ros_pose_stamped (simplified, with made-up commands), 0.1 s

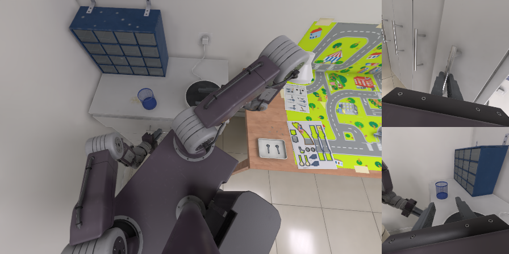R 180 -413 311, 90 32 -29, 38 -90 19, 55. L 325 -213 47, 17 -82 -55, 29 -49 82, 12. Camera -23 -58 936, 22 -30 -93, -81 -58 0
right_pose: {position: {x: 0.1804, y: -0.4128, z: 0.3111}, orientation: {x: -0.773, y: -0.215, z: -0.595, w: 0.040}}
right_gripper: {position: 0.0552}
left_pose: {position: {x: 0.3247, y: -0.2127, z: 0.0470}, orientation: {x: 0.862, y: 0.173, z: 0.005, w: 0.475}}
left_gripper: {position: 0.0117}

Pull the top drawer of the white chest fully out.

right_pose: {position: {x: 0.1782, y: -0.3816, z: 0.2915}, orientation: {x: -0.786, y: -0.221, z: -0.575, w: 0.054}}
left_pose: {position: {x: 0.2922, y: -0.1600, z: 0.0450}, orientation: {x: 0.865, y: 0.175, z: 0.000, w: 0.470}}
left_gripper: {position: 0.0003}
